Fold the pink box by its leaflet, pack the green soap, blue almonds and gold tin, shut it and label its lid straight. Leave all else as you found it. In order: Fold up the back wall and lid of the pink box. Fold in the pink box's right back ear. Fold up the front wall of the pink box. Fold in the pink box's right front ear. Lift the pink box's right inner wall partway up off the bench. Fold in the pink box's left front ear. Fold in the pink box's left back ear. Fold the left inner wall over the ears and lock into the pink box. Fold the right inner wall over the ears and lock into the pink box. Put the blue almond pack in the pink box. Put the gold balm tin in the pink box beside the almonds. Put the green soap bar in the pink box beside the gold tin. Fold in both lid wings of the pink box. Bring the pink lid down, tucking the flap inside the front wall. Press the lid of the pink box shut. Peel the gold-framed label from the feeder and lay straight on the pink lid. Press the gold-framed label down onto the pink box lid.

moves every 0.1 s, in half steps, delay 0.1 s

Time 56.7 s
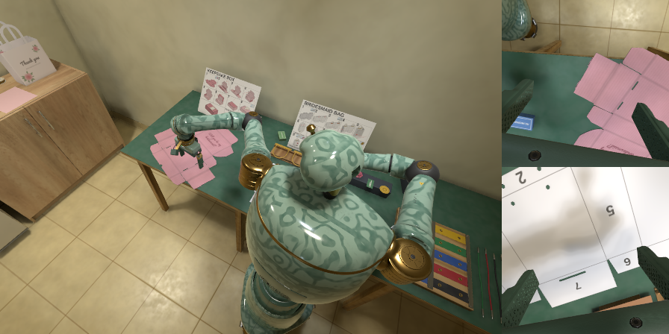C552 R590738406500600500420500560110e647658369 L440720428500600500420500560110e508679451

hold
B499501500
B497504500
L498500499 B495507499
B493510499
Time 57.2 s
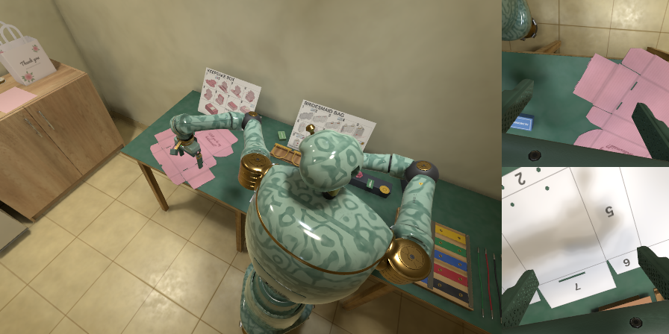C552 R589738406500600500420500560110e646658369 L439720428500600500420500560110e507679451

R498498499 B490514499
B488518499
B486520498
B483523498
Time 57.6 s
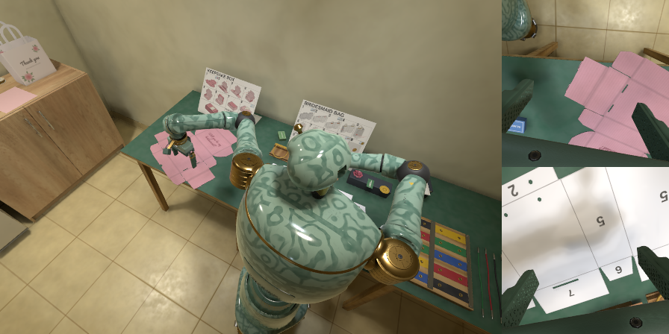C552 R581738406500600500420500560110e639658369 L431720429500600500420500560110e500679452

B481526498
B480527498
B479529498
B478532498
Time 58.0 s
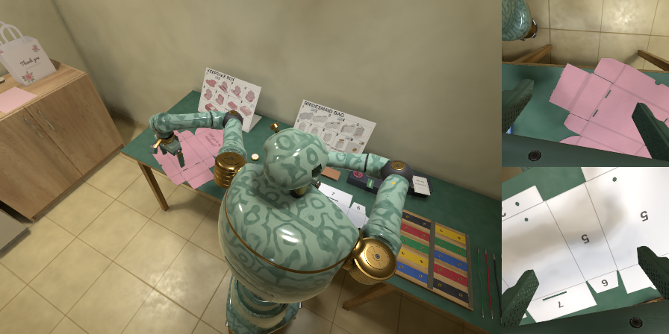C552 R569738406500600500420500560110e625658368 L419720430500600500420500561110e488679452

B477533498
B476533497
B476534497
B476534498
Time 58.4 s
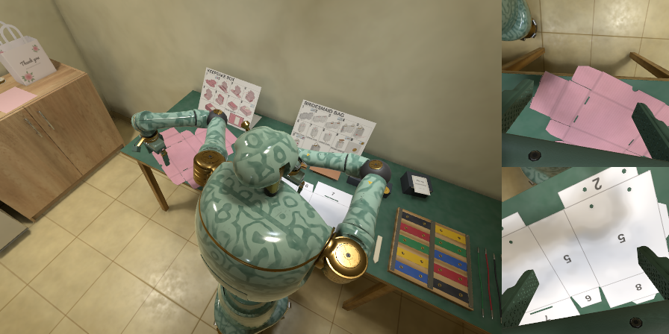C552 R549738407500600500421500561110e608658368 L400720432500600500421500561110e471679453

B476534498
B476534497
B477533497
B478531498
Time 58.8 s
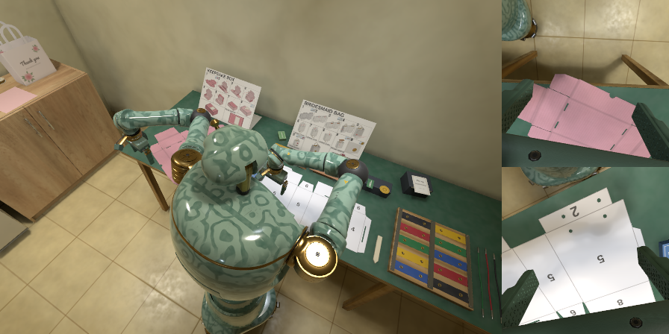C552 R534738407500600500421500562110e590658369 L385720433500600500421500562110e453679454

B479529498
B480527498
B482526498
B484523498
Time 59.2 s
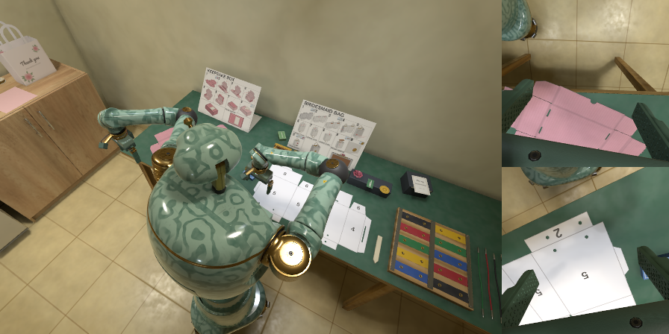C552 R518738408500600500422500562110e574658369 L369720435500600500422500562110e438679455

B486520499
B487517499
R501500498 B490514499
B493510499
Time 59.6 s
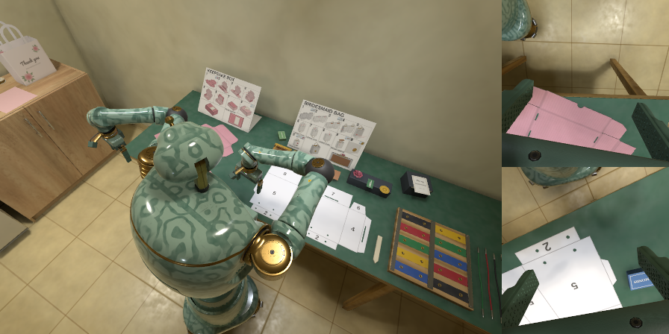C552 R506738408500600500422500563110e562658369 L357720436500600500422500563110e427679456

B495507499
hold
B499502500
B499503500
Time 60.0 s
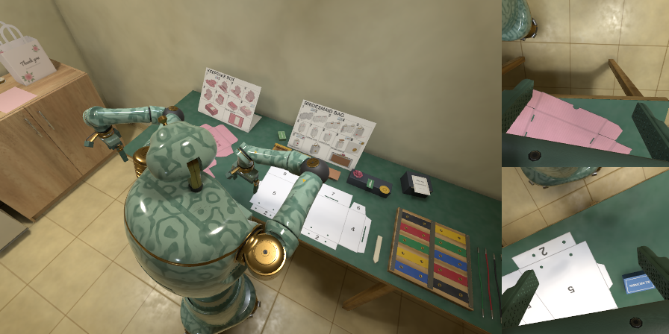C552 R503738408500600500422500563110e558658369 L355720437500600500422500563110e423679457

B499506500
B499509500
B499512500
B498515500
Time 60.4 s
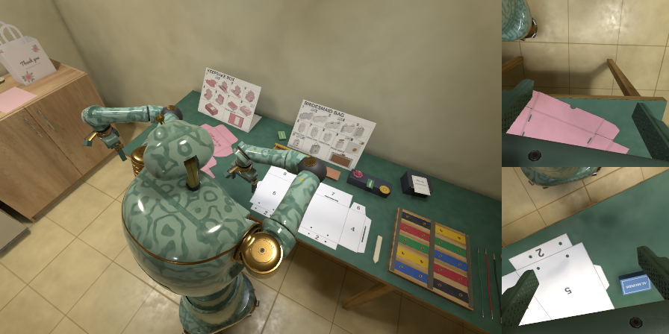C552 R500738410500600500422500563110e556658370 L352720438500600500422500563110e421679458

B498518500
B498521499
B497523499
B497526500
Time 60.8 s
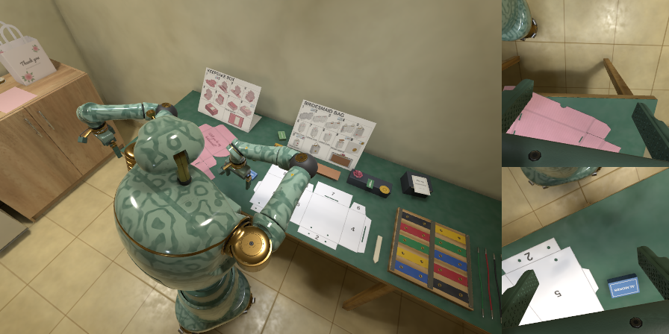C552 R493738414500600500422500563110e550658374 L345720443500600500422500563110e415679462

B497528500
B496531499
B495533499
B496535499
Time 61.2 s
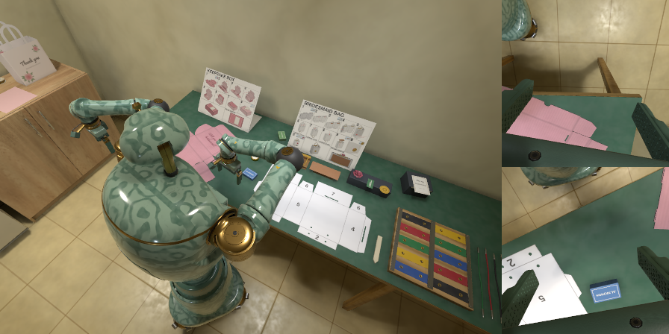C552 R482738421500600500422500563110e539658381 L334720450500600500422500563110e404679469

B496537500
B495539500
B495540499
B495541499
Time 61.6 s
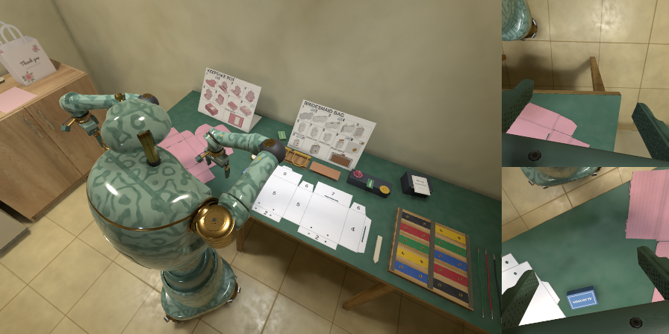C552 R470738429500600500422500563110e525658390 L322720458500600500422500563110e390679478

B495543499
B494544499
B494545499
B495546499
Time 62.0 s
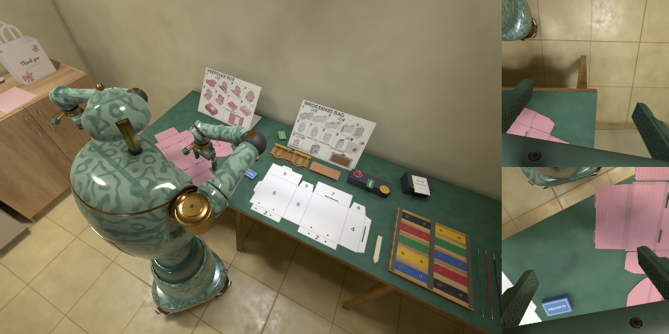C552 R452738441500600500423500563110e509658400 L304720470500600500423500563110e375679488

B495547499
B494547499
B494547499
B494546500
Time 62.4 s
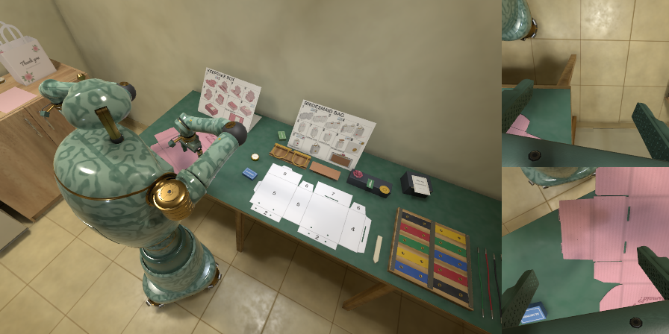C552 R435738452500600500423500564110e492658411 L287720482500600500423500564110e358679500

B494546500
B494546499
B495546499
B495545499
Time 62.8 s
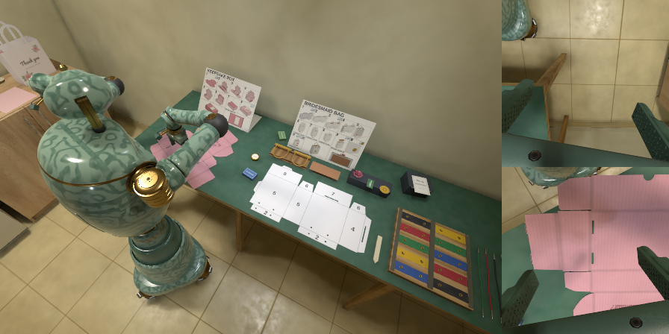C552 R417738463500600500423500564110e474658422 L269720493500600500423500564110e340679511

B495543499
B495542499
B495541499
B495539499
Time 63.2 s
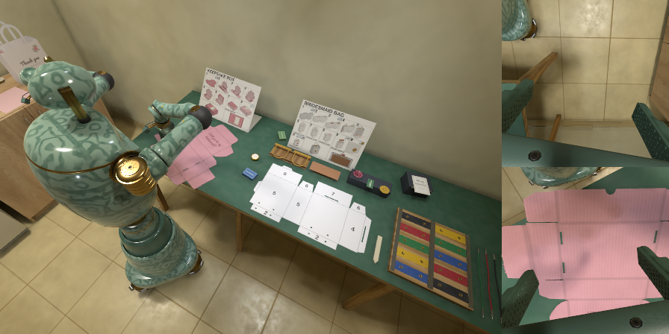C552 R401738473500600500423500564110e458658432 L253720504500600500423500564110e324679522

B495537500
B495536500
B496534499
B496532499
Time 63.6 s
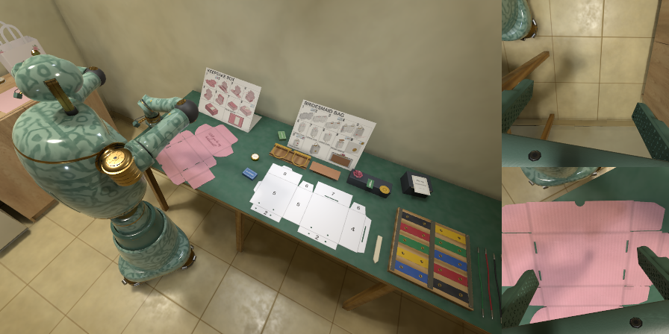C552 R389738481500600500423500564110e444658441 L241720512500600500423500564110e310679531

B496530500
B497527500
B497524499
B497521499
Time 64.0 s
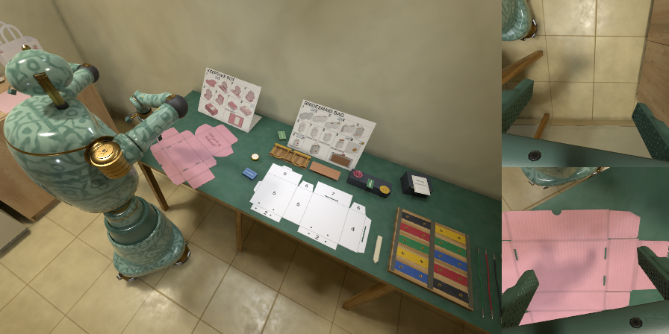C552 R378738489500600500423500564110e433658448 L230720519500600500423500564110e299679538

B498519500
L501498498 B498516500
B498513500
B499510500
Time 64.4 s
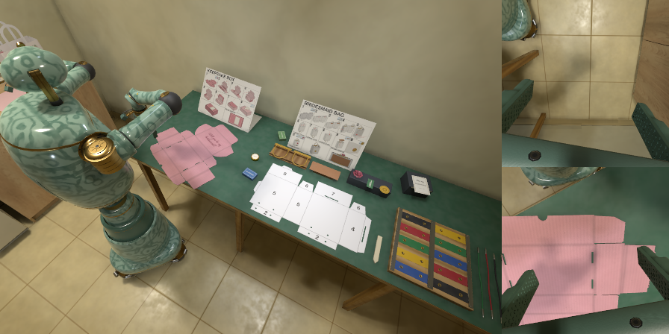C552 R370738494500600499423500564110e425658453 L222720525500600500423500564110e292679543

B500507500
B500504500
hold
hold
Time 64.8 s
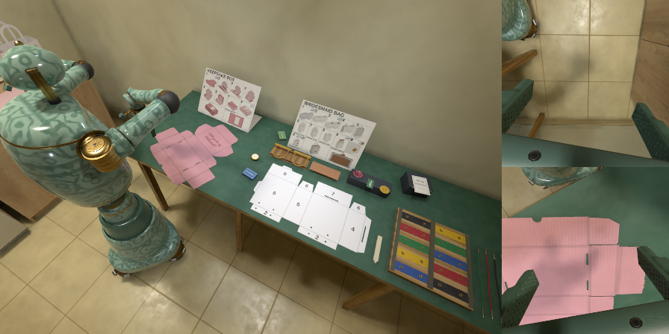C552 R368738495500600500423500564110e423658455 L220720526500600500423500564110e289679545

hold
R500506500 L500504500
R500520500e498508506 L500518500e504508505
R500536500e498518509 L500534500e503516510
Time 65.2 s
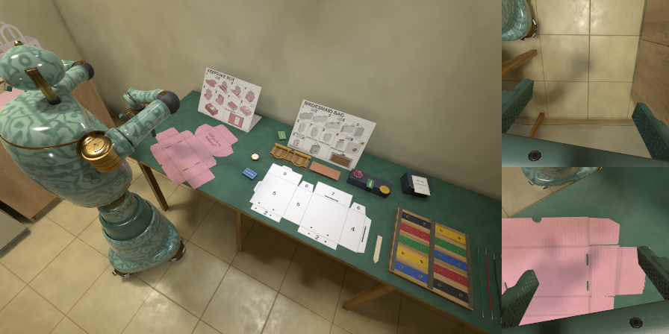C552 R368739495500600500423500564110e423659455 L220721526500600500423500564110e289679545

R500548500e499530512 L500546500e503528510
R500546500e500530510 L500544500e501530508
R501538498e503528510 L500538500e501528508
R500532497e504528508 L500534497e500526510
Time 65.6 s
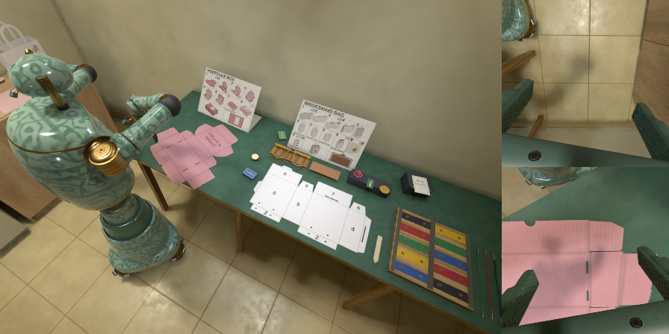C552 R368749495500600500423500564110e422664457 L220731526500600500423500564110e290685547

R498536499e503530510 L500536497e500528510
R500534500e503530510 L500534500e500526510
R500532500e503526510 L500532500e500524510
R498522499e504520508 L498524499e497516510
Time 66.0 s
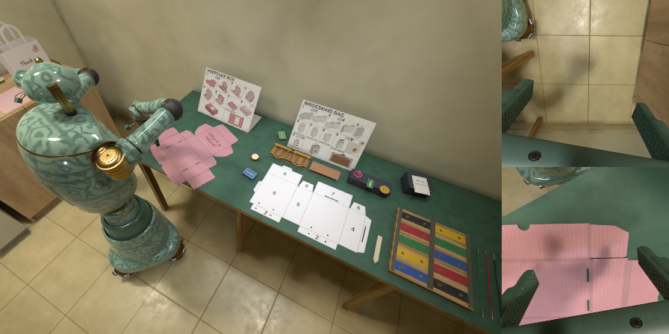C552 R368757495500600500423500564110e423671459 L221739526500600500423500564110e289691549

R500510497e502508504 L498512499e497502508
hold
L500498497
R498500499
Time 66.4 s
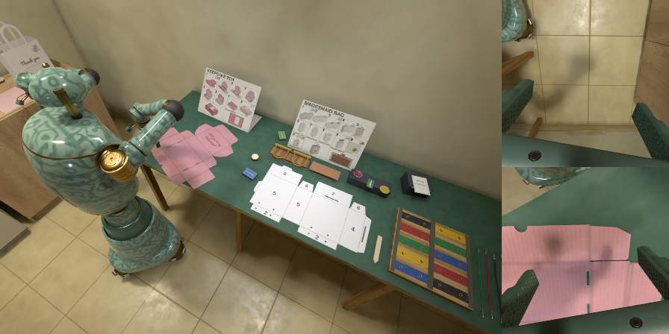C552 R368759495500600500423500564110e423673460 L220741526500600500423500564110e289692550

hold
E498500
E487501
E464502
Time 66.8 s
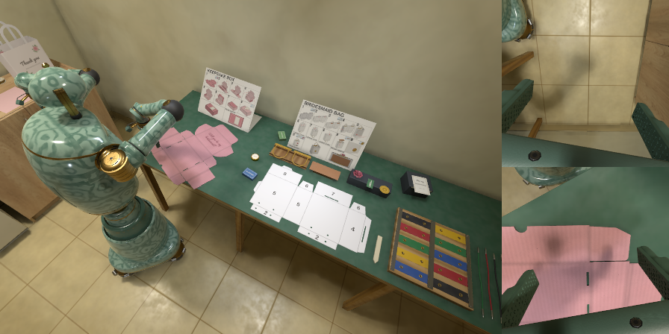C552 R368759495500600500423500564110e423673460 L220741526500600500423500564110e289692550

E435504
E405506
E379507
E358508
